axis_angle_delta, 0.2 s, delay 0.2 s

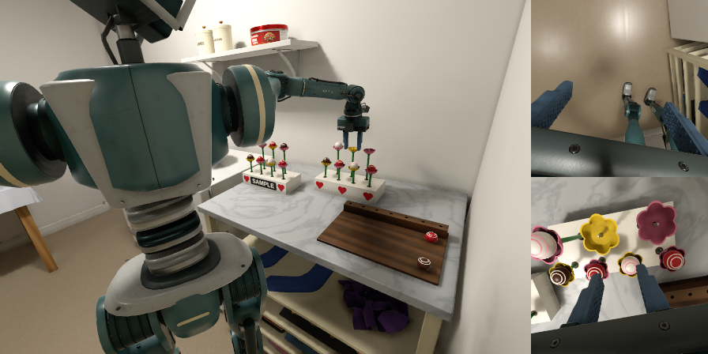R 260 -712 215, 7 -10 -99, -87 -50 -1, 41. L 473 317 269, 0 0 -100, 0 -100 0, 110. Base. Camera -513 -33 508, 87 -32 -38, -38 -92 -8

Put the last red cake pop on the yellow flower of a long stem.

right position: -10.1 0.6 -3.7; rotation: 0.06 0.14 0.99 3.3
left position: 0.0 0.0 0.0
base: 0.0 0.0 0.0
